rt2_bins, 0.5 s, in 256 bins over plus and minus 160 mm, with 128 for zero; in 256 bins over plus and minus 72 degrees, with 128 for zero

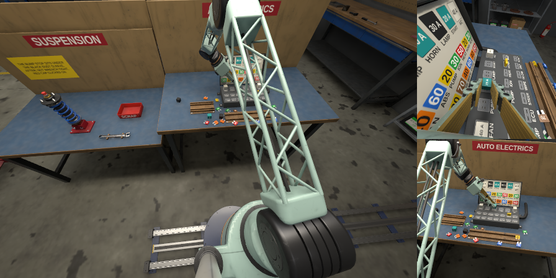R 990 -110 945, 0 -68 -73, -100 0 0, 26. Base. Camera 51 203 1585, 57 -5 -82, -9 -100 0

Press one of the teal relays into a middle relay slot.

0 128 128 123 128 128 128 231 128 128 128
